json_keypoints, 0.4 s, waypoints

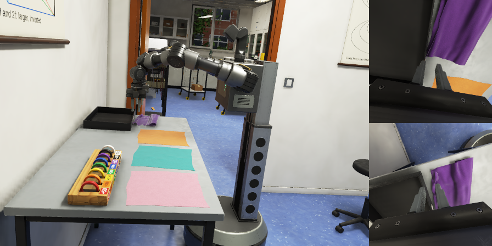R 634 -148 94, 0 0 -100, -100 5 0, 24. L 644 70 94, 0 0 -100, -100 4 0, 24. Base. Camera 546 1766 464, -11 -96 -25, -99 9 9
{"right": {"points": [634.2, -147.8, 213.9, 656.2, -148.9, 93.9, 612.2, -146.9, 93.9]}, "left": {"points": [643.9, 69.6, 213.6, 621.8, 70.7, 93.6, 665.9, 68.8, 93.6]}, "base": [0.0, 0.0, 0.000]}

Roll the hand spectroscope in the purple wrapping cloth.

{"right": {"points": [619.8, -143.5, 213.7, 639.7, -139.5, 93.8, 599.7, -137.7, 93.9]}, "left": {"points": [628.8, 59.6, 212.8, 609.5, 60.1, 92.8, 648.6, 58.3, 92.8]}, "base": [-0.3, 0.0, 0.000]}
